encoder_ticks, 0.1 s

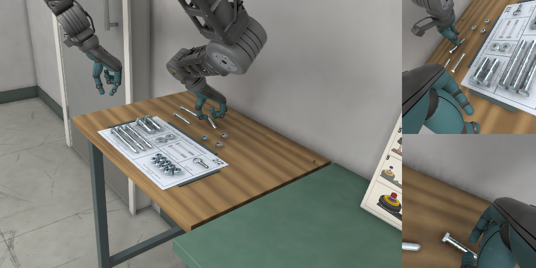R joints 43 3 -97 71 9 -78 110, 446 55 14, 0 0 -100, 94 -33 0, 6, tips 18 32 107, 18 62 108, 7 44 74, -10 41 66. L joints -11 83 -63 137 -17 -37 69, 182 246 99, -8 5 -100, -84 54 10, 4, tips 15 -33 124, 16 -61 126, 6 -44 74, -10 -40 66. Torso joints 501. Base. Camera -296 -847 568, 55 70 -46, 80 -59 5
2541,2085,942,2854,2151,1160,3295,6,18,32,107,18,62,108,7,44,74,-10,41,66,1924,2992,1327,3605,1851,1625,2831,4,15,-33,124,16,-61,126,6,-44,74,-10,-40,66,501,0,0,2048

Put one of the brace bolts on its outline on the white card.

2533,2075,941,2812,2144,1193,3292,6,18,32,106,18,62,108,7,44,74,-10,41,66,1924,2992,1327,3605,1851,1626,2831,4,15,-33,124,16,-60,126,6,-44,74,-10,-41,65,501,0,0,2048
